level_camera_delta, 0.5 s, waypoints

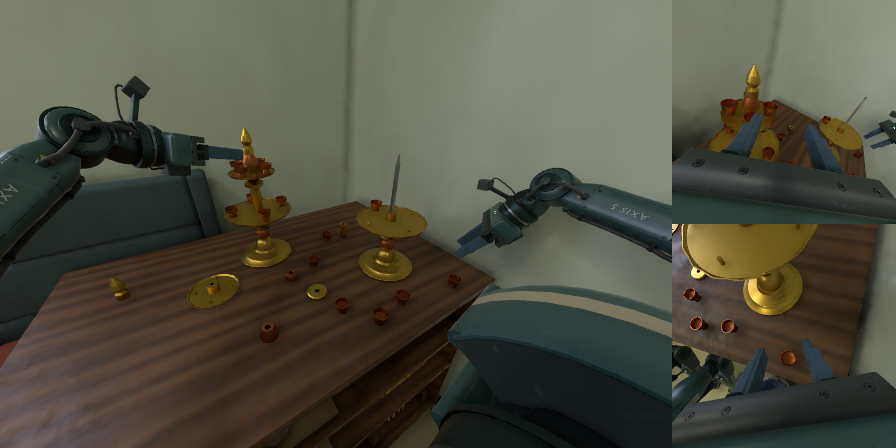R 315 315 463, -48 83 29, 51 0 86, 49. L -229 93 478, 52 24 82, 85 -2 -53, 60. Base. Head -39 29. Camera 440, 0 48 88, 100 0 0

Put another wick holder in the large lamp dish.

R512553484498505498500 L500500500 B500500500 E499500
